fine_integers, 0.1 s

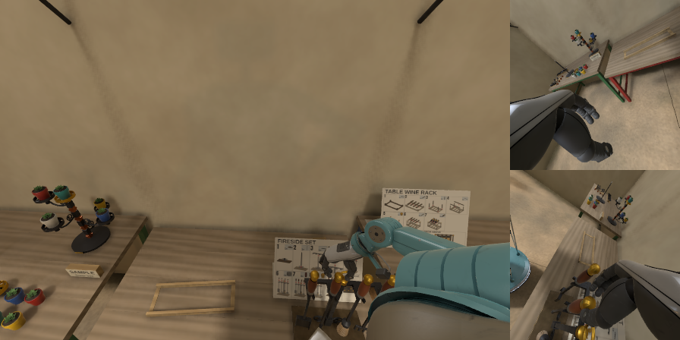R 195 -496 1082, -18 -8 -98, 90 39 -20, 35, tips 15 22 124, 21 72 126, 4 72 125. L 95 419 983, 0 0 -100, -100 0 0, 49, tips 15 -15 124, 21 -79 126, 4 -79 125. Base. Head -41 33. Camera 79 -58 1705, 64 -55 -54, -65 -76 0
19454,-49611,108226,-16564,-25311,2539,3529,1481,2179,12431,2126,7200,12567,445,7218,12542,9479,41946,98296,22229,-22175,60,4946,1517,-1470,12418,2104,-7910,12556,416,-7921,12538,0,0,0,-7074,5682

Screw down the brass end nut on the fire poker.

19343,-49669,108223,-9964,-29023,2766,3512,1512,2216,12429,2122,7267,12564,447,7222,12539,9488,41961,98294,22232,-22173,57,4942,1529,-1417,12418,2101,-7919,12554,420,-7927,12533,-17,4,-1,-7063,5682
